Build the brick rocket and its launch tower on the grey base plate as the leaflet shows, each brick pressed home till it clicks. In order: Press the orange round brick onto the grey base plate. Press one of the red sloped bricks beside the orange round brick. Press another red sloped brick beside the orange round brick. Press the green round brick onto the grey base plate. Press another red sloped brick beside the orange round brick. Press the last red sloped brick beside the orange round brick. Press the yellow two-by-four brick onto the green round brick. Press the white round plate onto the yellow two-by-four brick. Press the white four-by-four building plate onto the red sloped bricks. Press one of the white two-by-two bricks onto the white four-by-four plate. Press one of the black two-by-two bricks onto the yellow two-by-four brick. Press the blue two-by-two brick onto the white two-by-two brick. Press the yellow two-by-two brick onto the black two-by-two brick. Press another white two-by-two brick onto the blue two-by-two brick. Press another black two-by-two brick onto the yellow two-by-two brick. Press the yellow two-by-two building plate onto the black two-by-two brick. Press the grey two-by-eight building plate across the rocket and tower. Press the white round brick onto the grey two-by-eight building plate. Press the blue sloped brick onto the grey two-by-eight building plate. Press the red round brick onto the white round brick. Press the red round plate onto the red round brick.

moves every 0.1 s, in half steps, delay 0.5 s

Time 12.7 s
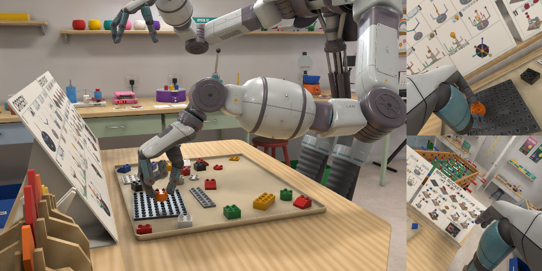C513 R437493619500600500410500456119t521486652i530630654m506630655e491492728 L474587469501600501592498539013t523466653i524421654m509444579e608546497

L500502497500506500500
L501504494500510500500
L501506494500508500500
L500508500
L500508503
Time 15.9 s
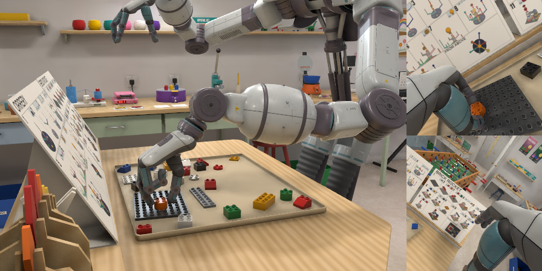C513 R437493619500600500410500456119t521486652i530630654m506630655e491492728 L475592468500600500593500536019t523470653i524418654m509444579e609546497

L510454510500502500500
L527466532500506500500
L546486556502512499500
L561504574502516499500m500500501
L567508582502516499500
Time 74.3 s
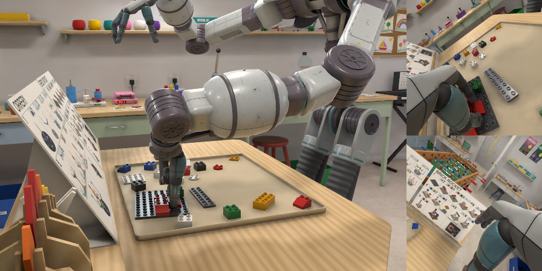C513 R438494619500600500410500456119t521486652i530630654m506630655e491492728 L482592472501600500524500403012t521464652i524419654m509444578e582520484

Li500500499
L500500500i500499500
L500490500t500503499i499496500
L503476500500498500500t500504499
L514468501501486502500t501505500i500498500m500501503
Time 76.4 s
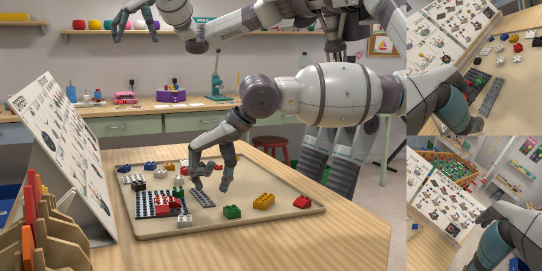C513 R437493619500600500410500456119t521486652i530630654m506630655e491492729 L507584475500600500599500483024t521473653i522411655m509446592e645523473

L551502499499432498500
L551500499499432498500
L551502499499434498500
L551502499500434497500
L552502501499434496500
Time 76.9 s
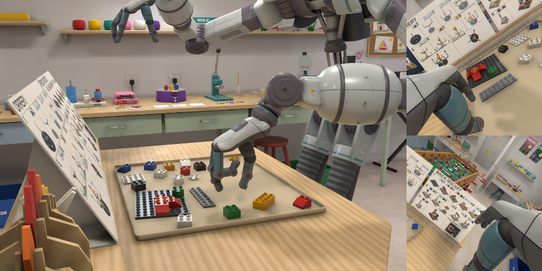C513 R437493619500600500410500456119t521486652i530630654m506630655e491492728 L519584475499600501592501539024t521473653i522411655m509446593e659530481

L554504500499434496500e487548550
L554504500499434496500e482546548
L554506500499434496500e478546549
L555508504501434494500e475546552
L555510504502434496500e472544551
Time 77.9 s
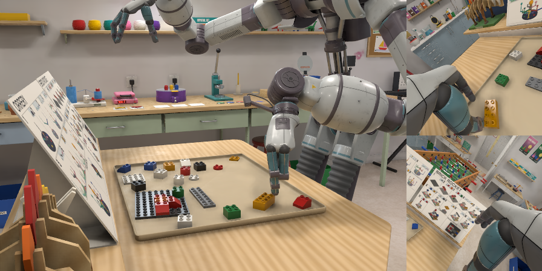C513 R437493619500600500410500456119t521486652i530630654m506630655e491492728 L546584474498600499501501600024t522473653i522411655m509446593e659553507

L506500501502486499500e472540564
L507502502500486500500e455562615
L511504504499486498500e447564631
L517506504500486497500e456544604
L518504503500482497500e459530580
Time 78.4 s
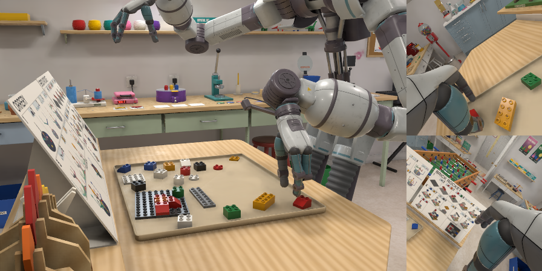C513 R437493619500600500410500456119t521486652i530630654m506630655e491492729 L554585475500600498470501595024t522473653i522411655m509446593e656559514

L523504502499472498500e442530597
L528508503499464498500e423530617
L522506505499472498500e436520592
Le467506542
hold
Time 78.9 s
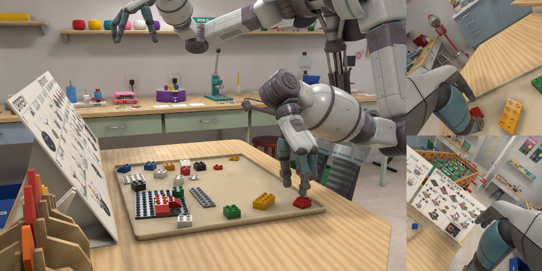C513 R437494619500600500410500456119t521486652i530630654m506630655e491491729 L557585475500600500458500591024t522473653i522411655m509446593e645571539

hold
hold
L500510500500498500500
L498518501
L500526503
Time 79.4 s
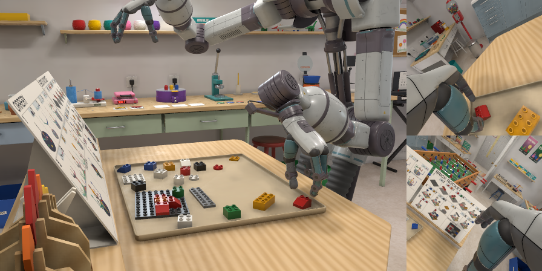C513 R437494619500600500410500456119t521486652i530630654m506630655e491492729 L562586475501600499441501581024t522473653i522411655m509446593e633575557

L501526502
L500522500
L499516498
L500510500
L500504500
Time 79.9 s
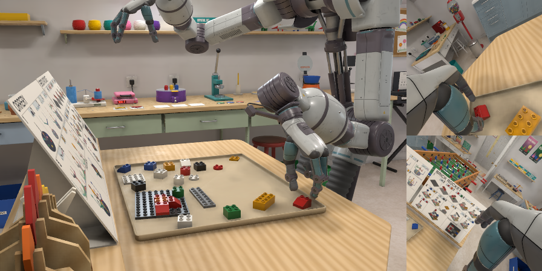C513 R437493619500600500410500456119t521486652i530630654m506630655e491492729 L562588475501600499440501580024t522473653i522411655m509446593e634575558

hold
Lt500498500i501503500
Lt500495500i501507500
Lt500495500
Lt500495500i501506500
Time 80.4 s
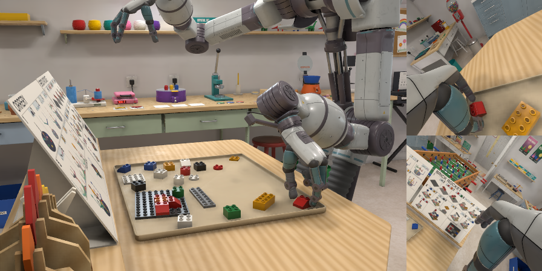C513 R437493619500600500410500456119t521486652i530630654m506630655e491492729 L562593475501600499440501580024t522473653i522411655m509446593e635575559

Lt500496500i501506500
Lt500499500i500502500
Lt500491498i501510497m500500498
Lt501482495i502519494m500501496
Lt502475492i504524491
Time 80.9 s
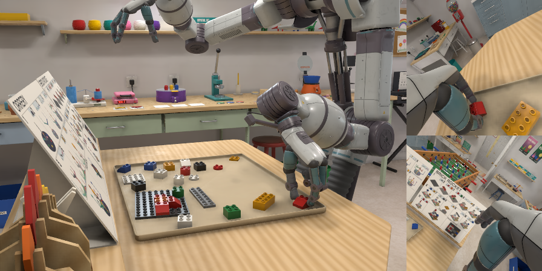C513 R437493619500600500410500456119t521486652i530630654m506630655e491492729 L562593475501600499440501580016t522468653i523418655m509446593e634575559

Li504523492m500500496
Lt503475493i504525492m500500496
Lm500500496
Lm500500496
hold
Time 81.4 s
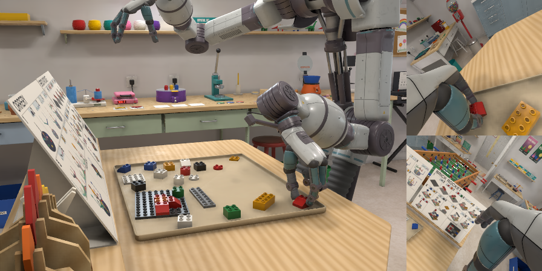C513 R437493619500600500410500456119t521486652i530630654m506630655e491492729 L562593475501600499440501580012t521466653i523421655m509447589e634575559

Lm500500496
hold
L500498500
Lm500499498
hold
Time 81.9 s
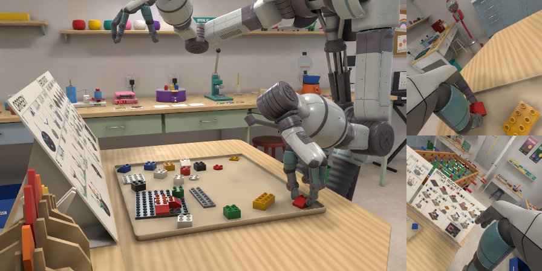C513 R437493619500600500410500456119t521486652i530630654m506630655e491492729 L562593475501600499440501580012t521466653i523421655m509446583e634575559

hold
L500488500
L497476500
L483464498500502500500
L466464497500504500500
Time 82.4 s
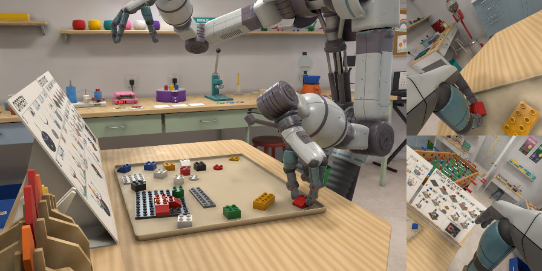C513 R437493619500600500410500456119t521486652i530630654m506630655e491492729 L562592475501600499440501580013t521466653i523421655m509445579e634575559

L442466496500506500500
L424474495500510500500
L404480493500512500500
L391486494500514500500
L380490492501514502500e413482470
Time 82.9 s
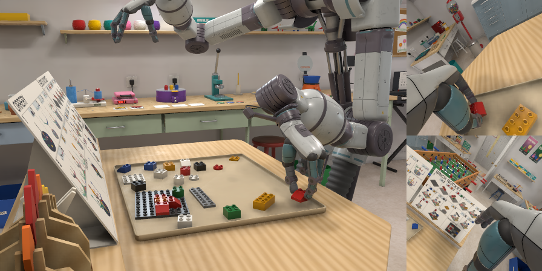C513 R437493619500600500410500456119t521486652i530630654m506630655e491492729 L559586475500600499441501581013t521466653i523421655m509445579e630575557

L376494491501516502500e415478469
L375496489500516500500e415474472
L374496492498516501500e414470477
L373498493500516503500e414466480
L374498492500516503500e417464480
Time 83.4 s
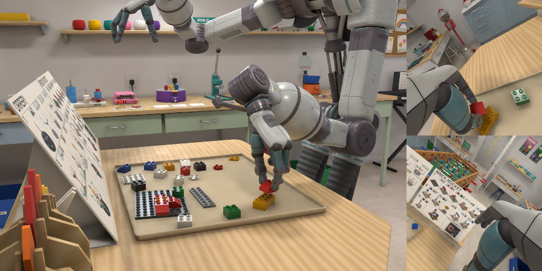C513 R437493619500600500410500456119t521486652i530630654m506630655e491492729 L535582473501600499450501586013t521466653i523421655m509445579e611572550

L380496492500514503500e418462482
L387498492500514503500e425460484
L397498494500514503500e432462486
L407498494500512503500e439462488
L419502496500510503500
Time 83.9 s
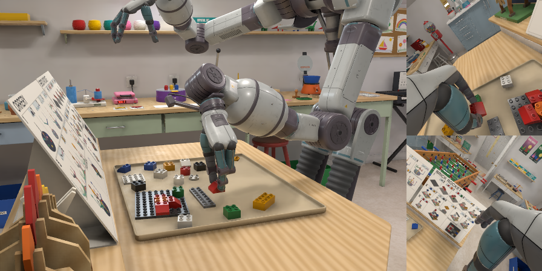C513 R437493619500600500410500456119t521486652i530630654m506630655e491491729 L503582471501600500461501592013t521466653i523421655m509445579e589564543

L429502496500510503500
L443508497500508503500
L456514497
L473520499500502503500
L486520499498502501500
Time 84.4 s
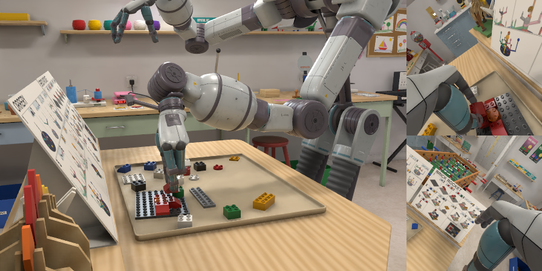C513 R437494619500600500410500456119t521486652i530630654m506630655e491492729 L478582469501600500471500596013t521466653i523421655m509445579e571553540

L497516500
L500506500
hold
hold
hold
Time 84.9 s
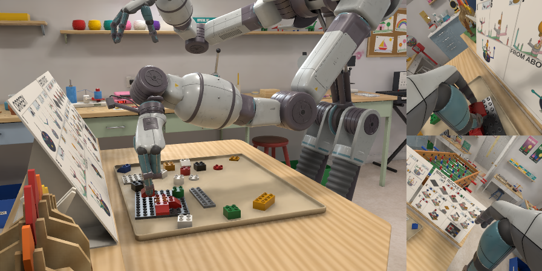C513 R437493619500600500410500456119t521486652i530630654m506630655e491492729 L468585468501600500475500597013t521466653i523421655m509445579e565549539

L498502501500504500500
L498502504500506500500
L498506504
L500508503
L501516502
L501520502
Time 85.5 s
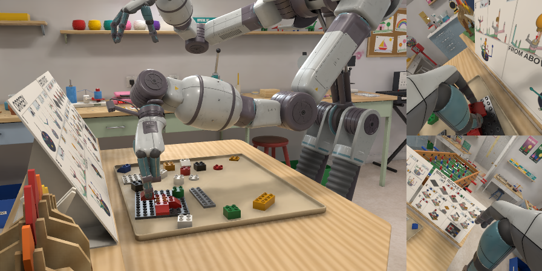C513 R437493619500600500410500456119t521486652i530630654m506630655e491492729 L468586468500600500476500597013t521466653i523421655m509445579e565549539

L503520500
L500514500
L500510500
L500506500
L500504500
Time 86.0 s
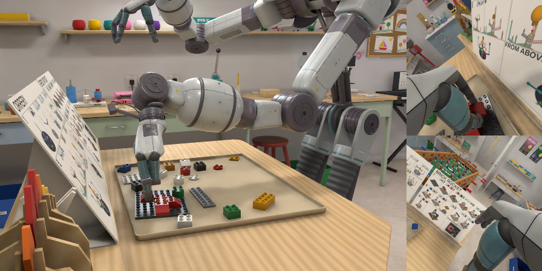C513 R437493619500600500410500456119t521486652i530630654m506630655e491492729 L468589469500600500478500598013t521466653i523421655m509445579e566550540

L500504500
Lt504475493m500499500
L500502500
L500502500
L500504500
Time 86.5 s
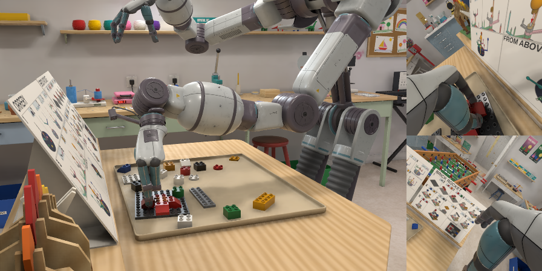C513 R437493619500600500410500456119t521486652i530630654m506630655e491492729 L468591469500600500478500598013t521466653i523421655m509445579e567551540

L500510500
L500516500
L500522500
L500526500
L500526500t502476493
hold
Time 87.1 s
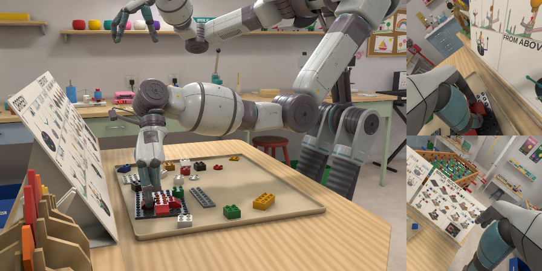C513 R437493619500600500410500456119t521486652i530630654m506630655e491492729 L468592469500600500478500598013t522466653i523421655m509444579e567550540

L500526500
hold
hold
L500516500
L500506500500500500500
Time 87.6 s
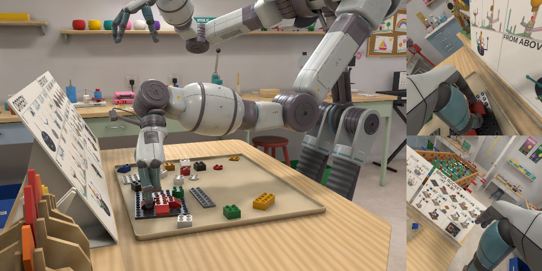C513 R438493620500600500410500456119t521486652i530630654m506630655e491492729 L468592469500600499478501597013t521466653i523421655m509444579e566550540

L500506500
L500506500
hold
hold
hold
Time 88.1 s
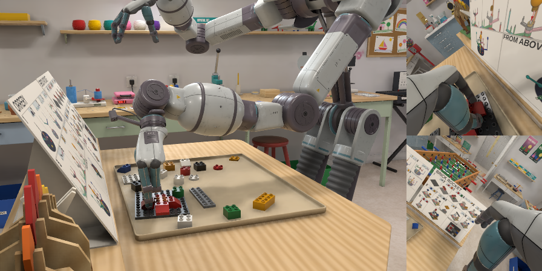C513 R438494619500600500410500456119t521486652i530630654m506630655e491492729 L468592469500600499478501597013t521466653i523421655m509444579e567551540

hold
L500502500
L500498500
L500496500
L500494500
hold
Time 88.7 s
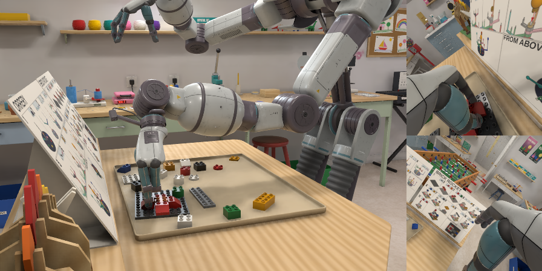C513 R437493619500600500410500456119t521486652i530630654m506630655e491492729 L468592468499600499478501597013t521466653i523421655m509444579e567551540

hold
hold
hold
hold
hold
L501504502
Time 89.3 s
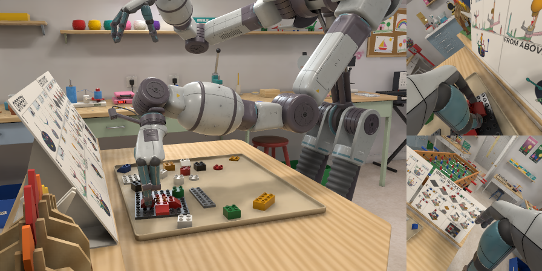C513 R437493619500600500410500456119t521486652i530630654m506630655e491491729 L468591468500600499478501597013t521466653i523421655m509444579e567551540

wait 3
L502502499
L502502499500498500500
L503504500
L501504502
L500506500
hold
